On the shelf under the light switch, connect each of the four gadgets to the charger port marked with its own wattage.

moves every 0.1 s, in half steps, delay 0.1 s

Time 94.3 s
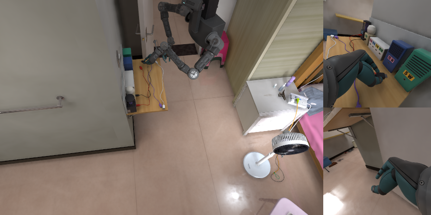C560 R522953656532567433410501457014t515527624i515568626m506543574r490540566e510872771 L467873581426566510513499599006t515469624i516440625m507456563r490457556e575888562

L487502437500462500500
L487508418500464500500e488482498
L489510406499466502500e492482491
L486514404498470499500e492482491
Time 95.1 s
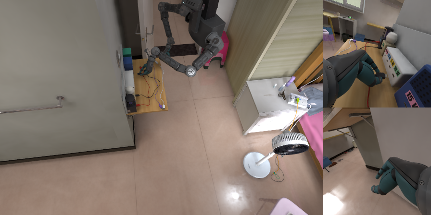C560 R522953656532567433410501457014t515527624i515568626m506543574r490540566e510872771 L460877551428566479472499596006t515469624i516440625m507456563r490457556e568882564

L474504496499498502500
L486502497
L496500501
hold
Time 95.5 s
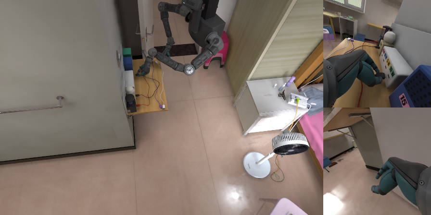C560 R522953656532567433410501457014t515527624i515568626m506543574r490540566e510872771 L456877550428566478470499595006t515469624i516440625m507456563r490457556e565880566

hold
hold
L499498502
L497498503497502501500
L495498503497502503500
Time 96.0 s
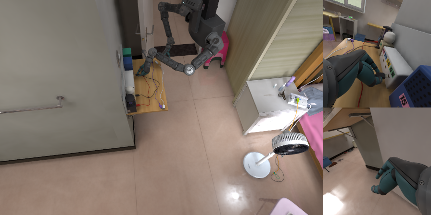C560 R522953656532567433410501457014t515527624i515568626m506543574r490540566e510872771 L456877550428566478470500596006t515469624i516440625m507456563r490457556e565880566

L494500500
L492502497
L493504496
L496506494
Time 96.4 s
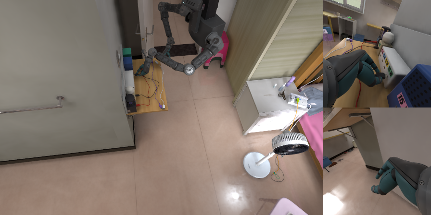C560 R522953656532567433410501457014t515527624i515568626m506543574r490540566e510872771 L454877550427564478471500596006t515469624i516440625m507456563r490457556e565880567

L497504495
L497502497
L498500499
hold
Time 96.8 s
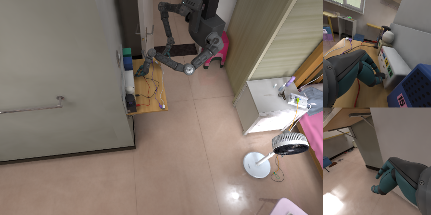C560 R522953656532567433410501457014t515527624i515568626m506543574r490540566e510872771 L454878549427564478471500596006t515469624i516440625m507456563r490457556e565880567

hold
hold
L498502499
L497504497
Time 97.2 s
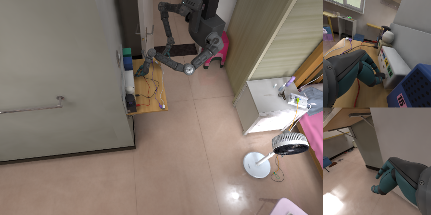C560 R522953656532567433410501457014t515527624i515568626m506543574r490540566e510872771 L454878549427564478471500596006t515469624i516440625m507456563r490457556e565880567

Lt502490498i501510497
hold
hold
L496500499
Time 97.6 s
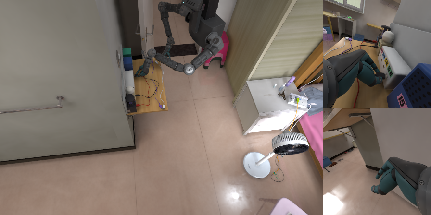C560 R522953656532567433410501457014t515527624i515568626m506543574r490540566e510872771 L453878549427564478471500596006t515469624i516440625m507456563r490457556e565880567

L494498500
hold
hold
hold
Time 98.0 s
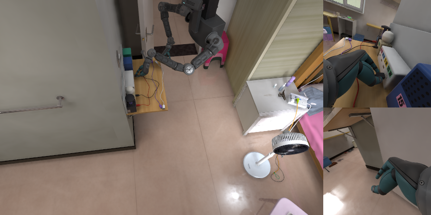C560 R522953656532567433410501457014t515527624i515568626m506543574r490540566e510872771 L453878549427565478471500596006t515469624i516440625m507456563r490457556e564879567

Lt502488497i502512496
Li502513496
Lt502488496
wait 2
L492498499
L488498498
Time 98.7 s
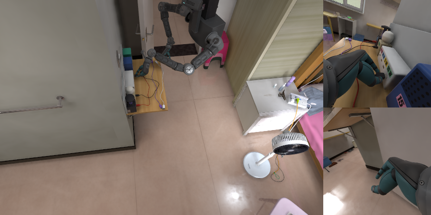C560 R522953656532567433410501457014t515527624i515568626m506543574r490540566e510872771 L453878549427565478471500596006t516469624i516440625m507456563r490457556e564879567

L486496497500500500500
L484496499
L485496499
hold
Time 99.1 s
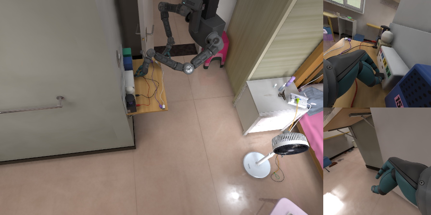C560 R523953656532567433410501457014t515527624i515568626m506543574r490540566e510872771 L451878548427565478471501596006t514469623i516440625m507456563r490457556e563878568

hold
hold
L499498497
L501498498
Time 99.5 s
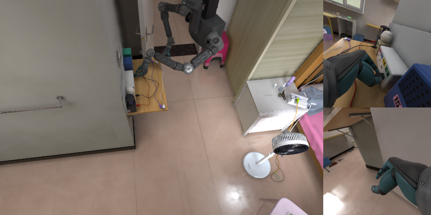C560 R523953656532567433410501457014t515527624i515568626m506543574r490540566e510872771 L451878548427565478471501596006t515469623i516440625m507456563r490457556e563878568

hold
L501498498
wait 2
L500500500
L502500501
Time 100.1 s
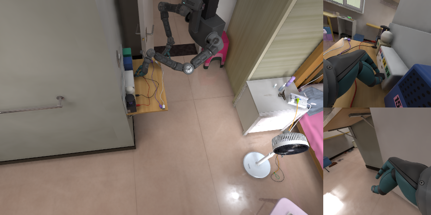C560 R522953657532567433410501457014t515527624i515568626m506543574r490540566e510872771 L451878548427565478471500596006t515469624i516441625m507456563r490457556e563878568

hold
hold
hold
Lt501494499i501506498
L499500502t499500500i500501500
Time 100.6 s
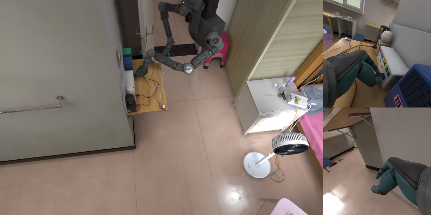C560 R522953656532567433410501457014t515527624i515568626m506543574r490540566e510872771 L452878548427565478471500596006t516470624i516441625m507456563r490457556e563878568

Lt500502500i500498500
L501498503t500503500i499496500
L506492502
L512482502t500501500i500498500e504494489
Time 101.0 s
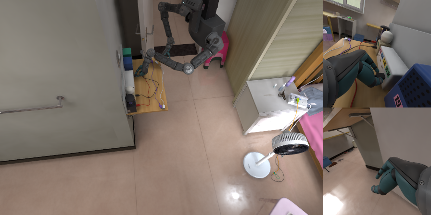C560 R522953656532567433410501457014t515527624i515568626m506543574r490540566e510872771 L452878549427565478471501596011t515473624i515437625m507456563r490457556e563878568

L522470503500502500500i500497500m500499503r500502504e510494482
L530460506500506500500i500497500m500501504r500501505e516498478
L536466512500518500500m500501508r500501505e529510470
L537478521501530498500r500501506
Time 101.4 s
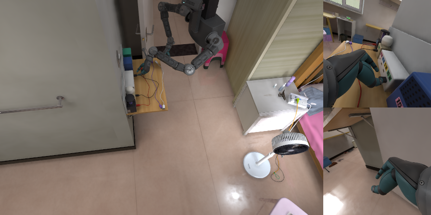C560 R522953656532567433410501457014t515527624i515568626m506543574r490540566e510872771 L456871550426565480474500597013t515473624i515434625m507456566r490458560e565878565

L536492525501538498500r500501505
L531500527501538498500m500500502
L527504528500538500500m500500502
L525504527500540500500m500500502r500500501
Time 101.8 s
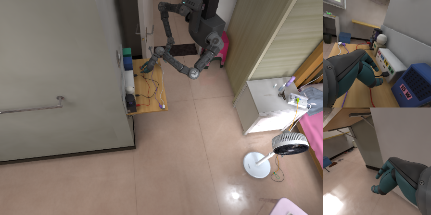C560 R522953656532567433410501457014t515527624i515568626m506543574r490540566e510872771 L463869556424565499499501600013t515473624i515433625m507457572r490459565e574883558

L525506527500540500500e549514468
L525506527501538498500
L525506527501538498500m499500501
L525504527500540500500
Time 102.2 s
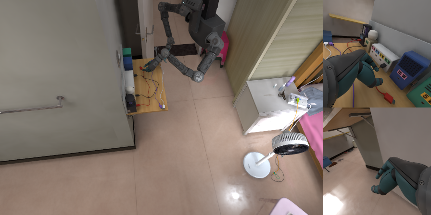C560 R522953656532567433410501457014t515527624i515568626m506543574r490540566e510872771 L469871562427566519526501597013t515473624i515433625m507457574r490459566e584886552

L525506527500540500500
L525506527501540498500
L525506527501538498500
L523504527500538500500e535494478
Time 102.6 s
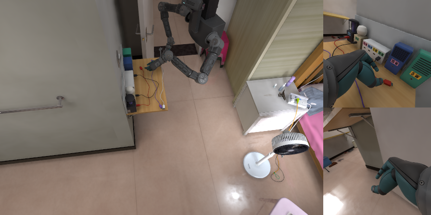C560 R522953656532567433410501457014t515527624i515568626m506543574r490540566e510872771 L474872569436566539552500585013t515473624i515433625m506457574r490459566e592887548

L523506527500538500500
L523506527501540498500
L522506528501540498500
L522504528500538500500
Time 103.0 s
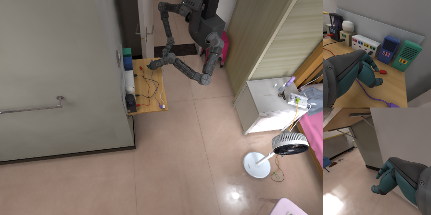C560 R522953656532567433410501457014t515527624i515568626m506543574r490540566e510872771 L479873575449566555573500568013t515473624i515433625m506457574r490459566e599886544

L522504528500538500500
L522506528501540498500
L522506528501540498500
L522504528500538500500
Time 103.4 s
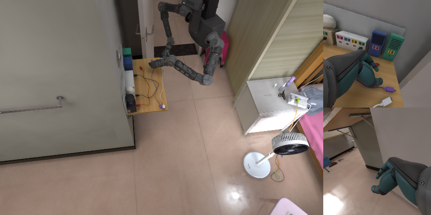C560 R522953656532567433410501457014t515527624i515568626m506543574r490540566e510872771 L485874582466566567589500546013t515473624i515433625m506457574r490459566e602885543

L521504530500538500500
L520504530500536500500
L517504525500530500500
L513504519499524497500
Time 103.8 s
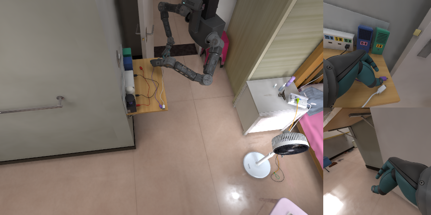C560 R522953656532567433410501457014t515527624i515568626m506543574r490540566e510872771 L490875588484566573598500522013t515473624i515433625m506457574r490459566e601885543

L507502511499514497500
hold
hold
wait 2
L492506504
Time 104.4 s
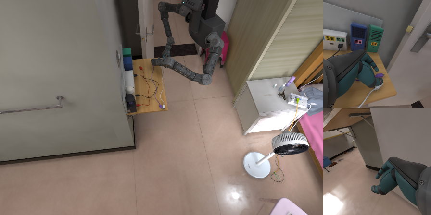C560 R522953656532567433410501457014t515527624i515568626m506543574r490540566e510872771 L491875590491567574599499513013t515473624i515433625m506457574r490459566e600885543

L487514508
L476524515502502501500
L471530518
L473534518500502500500
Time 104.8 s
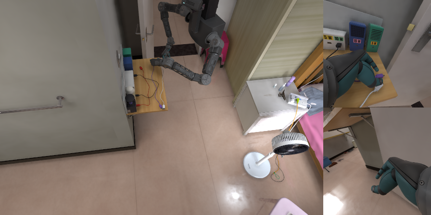C560 R522953656532567433410501457014t515527624i515568626m506543574r490540566e510872771 L489877591491567574599499513013t515473624i515433625m506457574r490459566e598886544

L478534514
L487528508
L495522503
L500516500499500502500
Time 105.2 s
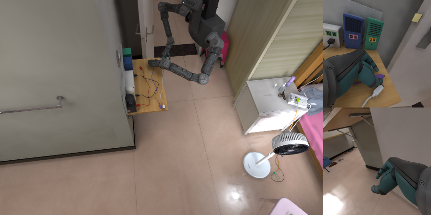C560 R522953656532567433410501457014t515527624i515568626m506543574r490540566e510872771 L484884594492566574599499512013t515473624i515433625m506457574r490459566e595888547

L500514500
L500508500
hold
hold
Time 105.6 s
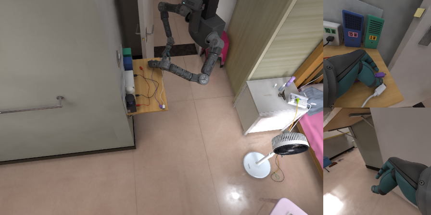C560 R522953656532567433410501457014t515527624i515568626m506543574r490540566e510872771 L484887594491566574599500512013t516473624i515433625m506457574r490459566e596889548

Lt499496500i500505500
hold
Li500505500
Lt499496500i500505500
Li500505500
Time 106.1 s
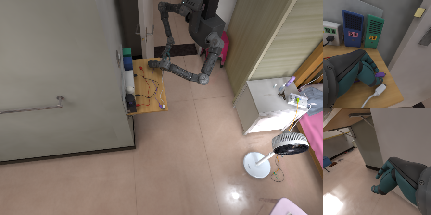C560 R522953656532567433410501457014t515527624i515568626m506543574r490540566e510872771 L484887594491566574599500512008t516470624i516438626m506457574r490459566e596889548

Lt499496500i500506500
Lt499500500i500502500
Lt500495499i501505498m500500499r500500499
Lt500491497i502509496m501500497r500500497
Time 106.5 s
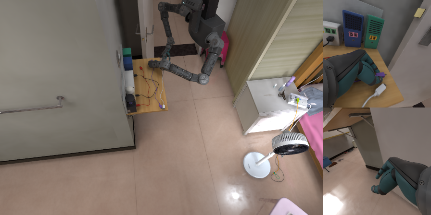C560 R522953656532567433410501457014t515527624i515568626m506543574r490540566e510872771 L484886594491566574599500512004t516468625i516441626m506457574r490459566e596889548

Li501507497
Lt500493498i501505498m500500497r500500497
Lt499496499i500504499m500500497r500500497
Lm500500497
